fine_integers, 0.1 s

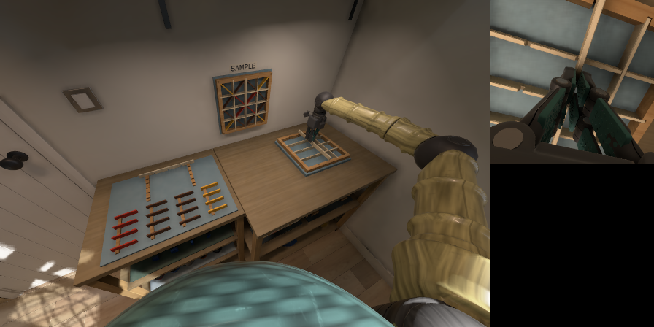R 892 -482 880, 5 0 -100, 29 -96 1, 5. Base. Camera 132 -10 1459, 71 -8 -70, -11 -99 0
89159,-48202,87989,30995,4668,739,520,0,0,0

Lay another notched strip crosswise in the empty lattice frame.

89113,-48070,87657,30998,4669,735,1,1,0,-1
